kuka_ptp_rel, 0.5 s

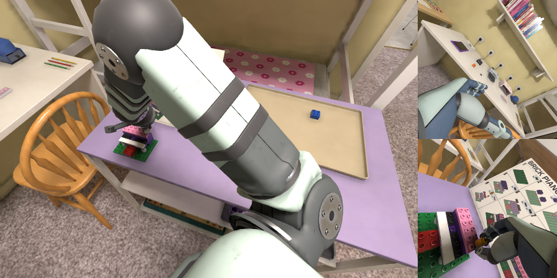R joints 137 -10 1 109 18 2 42, 549 -229 74, 4 2 -100, 81 -59 2, 11, tips 13 25 104, 20 52 105, 6 46 105, -9 35 48. L joints 150 39 -21 142 -67 50 17, 501 261 257, 78 -62 9, -61 -73 31, 81, tips 13 10 103, 18 -89 104, 3 -89 105, -11 -90 102. Torso joints 624. Base. Head -47 53. Camera 104 -53 589, 40 -44 -80, -74 -68 0

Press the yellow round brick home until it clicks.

R: PTP_REL {A1 0.12, A2 -0.01, A3 0.02, A4 0.03, A5 0.00, A6 -0.08, A7 -0.02}
R: GRIP(18.0)
R: SET_thumb({thumb_x -0.3, thumb_y -0.4, thumb_z 0.1})
R: SET_index({index_x 0.0, index_y 1.3, index_z 0.2})
R: SET_middle({middle_x 0.0, middle_y 7.5, middle_z -0.1})
R: SET_ring({ring_x 0.0, ring_y -1.1, ring_z 4.7})
L: PTP_REL {A1 0.02, A2 0.04, A3 -0.02, A4 0.04, A5 -0.03, A6 -0.01, A7 -0.08}
